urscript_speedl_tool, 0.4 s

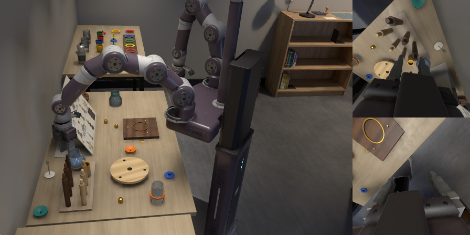R 54 861 1710, 0 100 0, 44 0 90, 94. L -407 883 1133, 1 100 0, -82 1 57, 42. Base. Camera 1103, 3 52 85, 100 -6 0

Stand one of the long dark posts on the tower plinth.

speedl(in_tool([-0.002, -0.001, -0.001, 0.00, 0.00, 0.00]), a=5) # right
rq_move(0) # right
speedl(in_tool([0.000, -0.002, -0.001, 0.00, 0.00, 0.00]), a=5) # left
rq_move(141) # left
set_base([0.004, -0.001, -0.026])
